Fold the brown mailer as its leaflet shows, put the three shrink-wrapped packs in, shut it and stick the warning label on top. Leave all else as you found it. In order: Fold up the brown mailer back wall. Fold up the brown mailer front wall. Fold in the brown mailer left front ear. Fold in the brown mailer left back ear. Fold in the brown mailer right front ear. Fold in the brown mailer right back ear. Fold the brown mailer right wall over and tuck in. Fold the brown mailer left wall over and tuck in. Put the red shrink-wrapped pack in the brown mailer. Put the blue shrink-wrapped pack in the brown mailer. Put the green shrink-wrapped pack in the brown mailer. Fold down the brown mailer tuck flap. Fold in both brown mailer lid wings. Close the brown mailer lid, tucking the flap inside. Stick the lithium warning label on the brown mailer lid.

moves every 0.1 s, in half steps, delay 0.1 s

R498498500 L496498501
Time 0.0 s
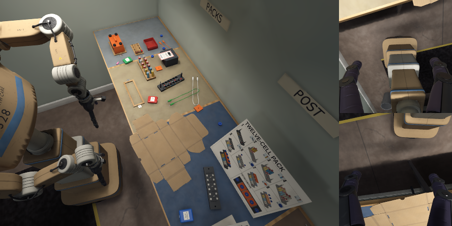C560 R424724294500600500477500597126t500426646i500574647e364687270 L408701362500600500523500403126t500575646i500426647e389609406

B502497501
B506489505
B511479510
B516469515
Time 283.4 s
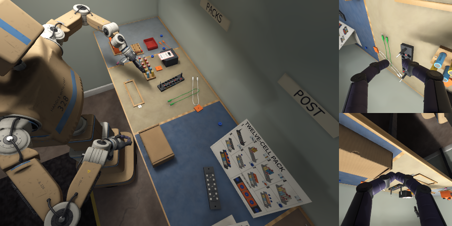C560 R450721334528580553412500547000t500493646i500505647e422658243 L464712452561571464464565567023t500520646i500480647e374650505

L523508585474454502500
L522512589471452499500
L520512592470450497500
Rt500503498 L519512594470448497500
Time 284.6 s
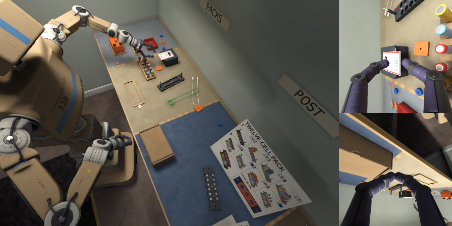C560 R450721335528580553412500547000t500492646i500505647e422658243 L477720506583556498446579470023t500520646i500480647e369653505

hold
hold
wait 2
R499498496 L499494494
hold
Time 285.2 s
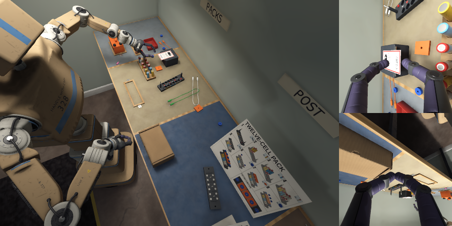C560 R450721335528580553412500547000t500492646i500505647e422658243 L477720506583556499447579469023t500520646i500480647e369653505

hold
R497498497
hold
L500498500
L508508508500504500500
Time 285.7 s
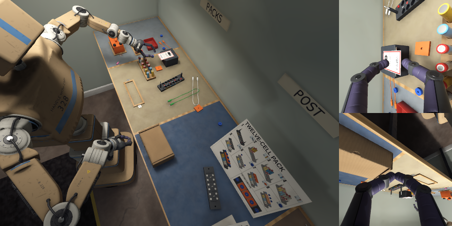C560 R450721334528580553412500547000t500492646i500505647e422658242 L477720505583556499447579469023t500520646i500480647e369653505

Ri500497498 L520518516500510500500
L528526522500510500500
L528530522500508500500
Rt500502499 L525532517500506500500
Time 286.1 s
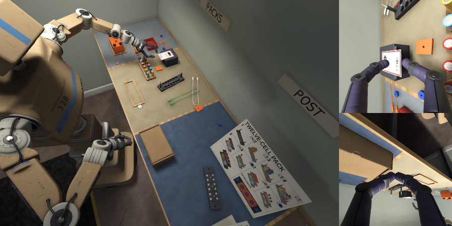C560 R450721334528580553412500547000t500492646i500506646e422658242 L481724509583556494445579472023t500520646i500480647e374657503

L521534511
L520528507
L518518508
L518510508
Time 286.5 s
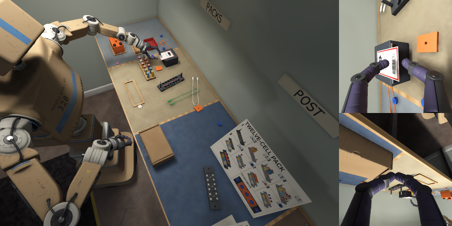C560 R450721334528580553412500547000t500492645i500506646e422658242 L487732512583556492444579474023t500520646i500480647e383664499

L518502508
L516498506
L514496505
hold
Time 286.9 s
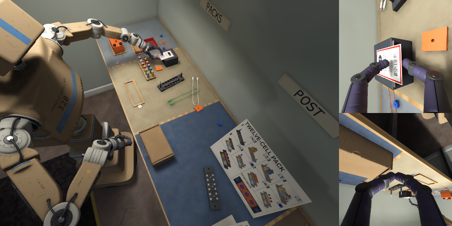C560 R450721334528580553412500547000t500492645i500506646e422658242 L491734514583556492444579473023t500520646i500480647e389666495

hold
hold
L498494499t500494500i500505500
L498492499
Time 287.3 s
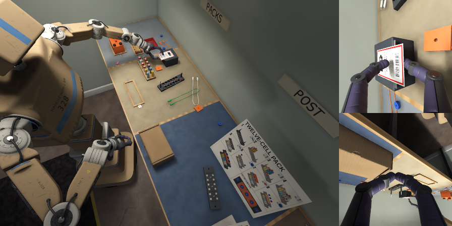C560 R450721334528580553412500547000t500492645i500506646e422658242 L492734515582556492444579474023t500520646i500480647e390666494

L497492497t500494500i500505500
L497492497t500494500i500505500
L495490497t500494500i500505500
L495488497t500494500i500505500
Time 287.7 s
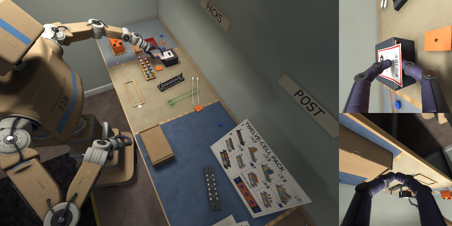C560 R450721334528580553412500547000t500492645i500506646e422658242 L492733515582556492444579474008t500512646i500487647e390666494

L495490497t500494500i500505500
L498490499i500505500
L498490499i500505500
L497492497t500496498i500505498
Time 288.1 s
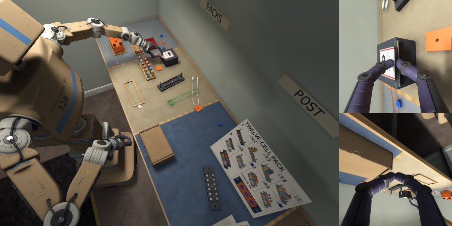C560 R450721334528580553412500547000t500492645i500506646e422658242 L492731515583556492444579473000t500506647i500491647e389665495

Lt500490495i500514493
Lt500484491i500521487
Lt500484491i500524487
Lt500484491
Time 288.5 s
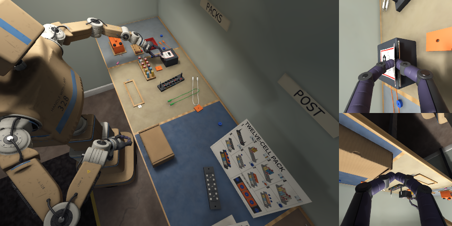C560 R450721334528580553412500547000t500492645i500506646e422658242 L492731515583556492444579473000t500505646i500492646e389665496

L495494497
L495490497501500498500
L498486499503500495500t500485492
L498480499504500491500
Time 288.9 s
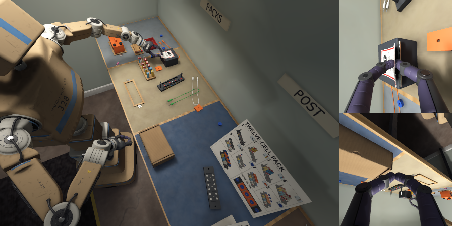C560 R450721334528580553412500547000t500492645i500506646e422658242 L492730515583555493445579474000t500504645i500493646e388665496

L498476499505500488500
L495472497510500481500
L493466496512500472500
L486460493512500472500
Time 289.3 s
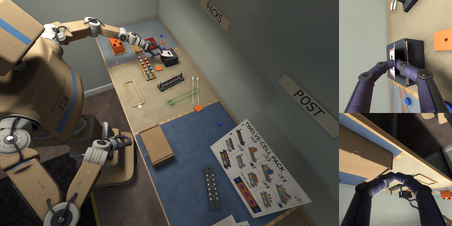C560 R450721334528580553412500547000t500492645i500506646e422658242 L492725515589546496455587479000t500504645i500493646e384665498

L479454489512500474500
L467454483511500477500
L456460478509500479500
L454474470506502484500
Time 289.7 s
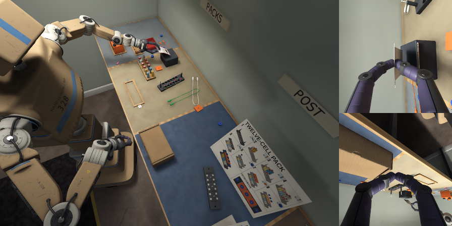C560 R450721334528580553412500547000t500492645i500506646e422658242 L487716512596530499471595487000t500504645i500493646e374665501

L453488460502506491500
L455496441501508494500
L456496422501510496500
L458496401501510498500e487488505
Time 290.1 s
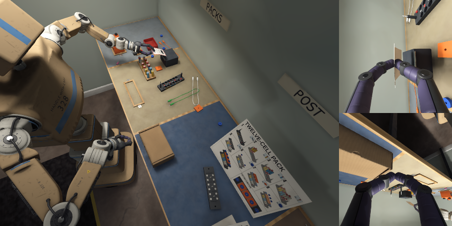C560 R450721334528580553412500547000t500492645i500506646e422658242 L477714502597524496476597490000t500504645i500493646e366662503

L458496387500512498500
L461496372500512498500
L462498361500512500500
L465496354500512502500
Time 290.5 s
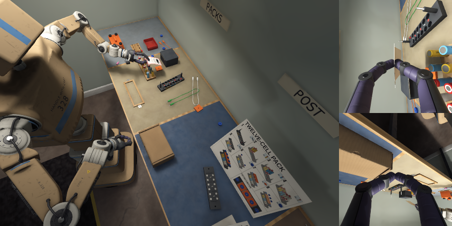C560 R450721334528580553412500547000t500492645i500506646e422658242 L470714480597523489476597492000t500504645i500493646e363661503

L465496346499512502500
L468498343499512502500
L471496347500512502500e525576457
L471496348500512502500e528582444
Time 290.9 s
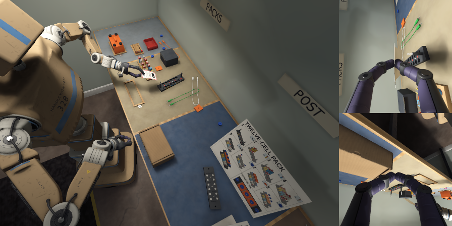C560 R450721334528580553412500547000t500492645i500506646e422658242 L462714443595525480473596493000t500504645i500493646e365672499

L474496352499512502500
L475498362499510502500
L477496370500510502500
L479496381500510502500
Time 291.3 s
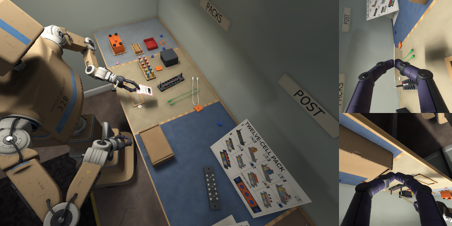C560 R450721334528580553412500547000t500492645i500506646e422658242 L457714411592527473471595495000t500504645i500493646e370691484

L482496399500508502500e513550417
L483498420e512538429
L485498438500504500500e505526445
L491498469e502512473
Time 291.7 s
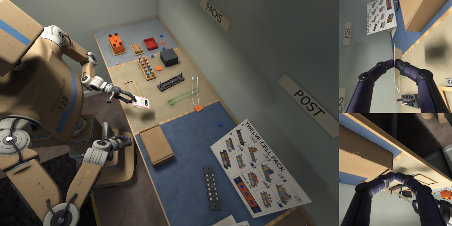C560 R450721334528580553412500547000t500492645i500506646e422658242 L454713391591528469470595497000t500504645i500493646e372703465

L496496491e502504493
Le503500503
hold
hold
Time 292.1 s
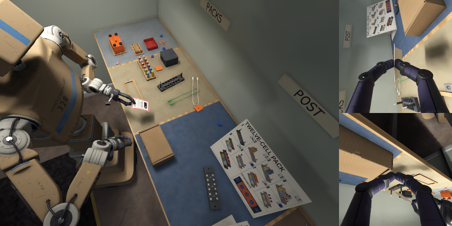C560 R450721334528580553412500547000t500492645i500506646e422658242 L454713388590528468469595497000t500504645i500493646e372705461

hold
L497498503
L497500505
L497500505
hold
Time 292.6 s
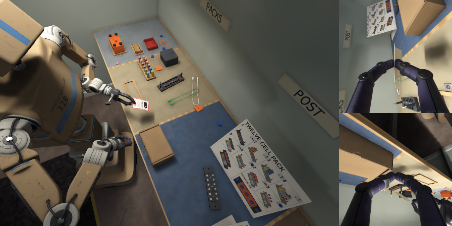C560 R450721334528580553412500547000t500492645i500506646e422658242 L453714388590528468469595497000t500504645i500493646e372705461

hold
hold
B499495500
B497485500
B495473500
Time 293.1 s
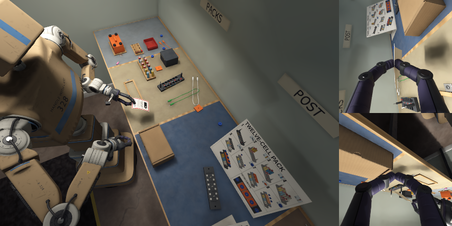C560 R450721333528580553412500547000t500492645i500506646e422658242 L453714388590528468469595497000t500504645i500493646e372704461

B493462500
B491454500
B490450500
B489448500
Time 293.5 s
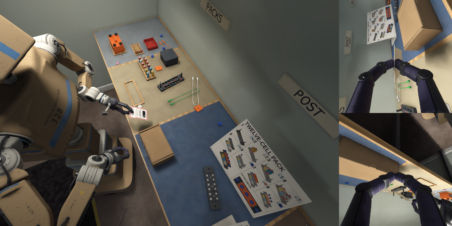C560 R448721314528580553412500547000t500492645i500506646e420658226 L452714369590528468469595497000t500504645i500493646e371705445

B489448500
B490452500
B492458500
B494466500
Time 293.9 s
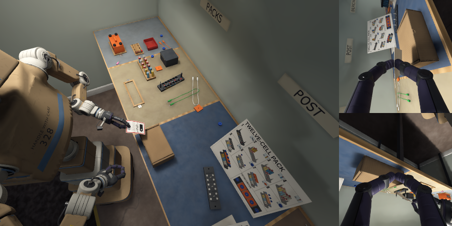C560 R447721295528579554412500547000t500492645i500506646e419658204 L450714349590528468469595497000t500504645i500493646e368704423

B495476500
B498489500
B502493505
L497498505498502500500 B510487517
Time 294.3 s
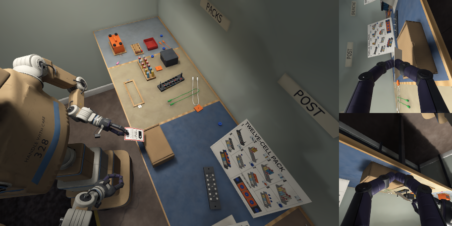C560 R446721284528580554412500547000t500492645i500506646e418658193 L449714339591528468470595497000t500504645i500493646e368704412

B518476532
L504498491t500486493i500523487 B526465544
B532457554
B535455558
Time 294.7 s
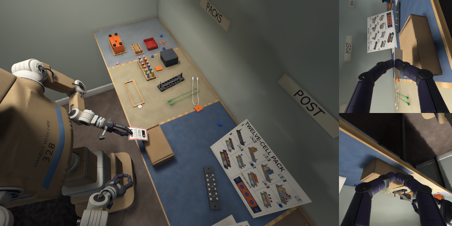C560 R459720283523580556407500537000t500492645i500506646e436658190 L456714338593528477470595493000t500504645i500493646e368704404

B535455559
B533457557
B528463548
B521472536
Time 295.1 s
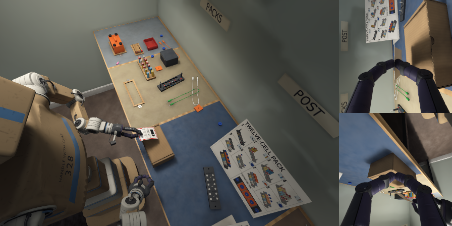C560 R481721284512580559402500520000t500492645i500506646e475658188 L469714337596528494471595488000t500504645i500493646e369704388

B513482523
hold
hold
hold
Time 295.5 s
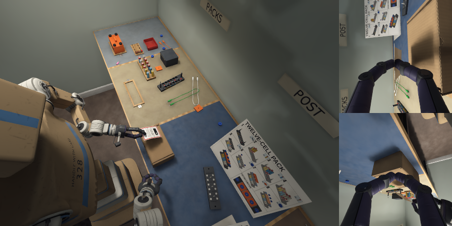C560 R487721285509580560401500515000t500492645i500506646e491658190 L472714338596528499472595487000t500504645i500493646e370704381

hold
hold
hold
hold
